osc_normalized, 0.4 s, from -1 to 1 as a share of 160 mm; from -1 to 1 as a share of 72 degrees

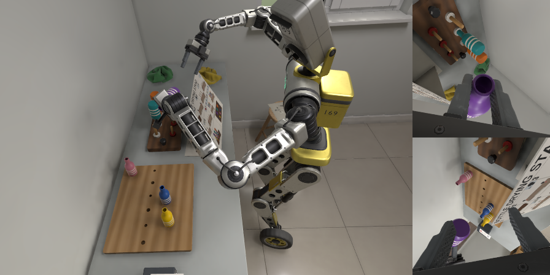R 550 -100 380, 28 67 -69, -59 -46 -67, 72. L 574 190 382, 57 -57 -59, 63 -15 76, 24. Base. Camera 177 882 1003, 21 -66 -73, -97 -26 -5

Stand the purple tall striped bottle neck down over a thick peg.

[0.088, 0.184, 0.083, 0.136, 0.126, -0.108, -0.30, 0.045, -0.285, 0.156, -0.136, 0.011, 0.010, 0.74, 0.000, 0.000, 0.000]
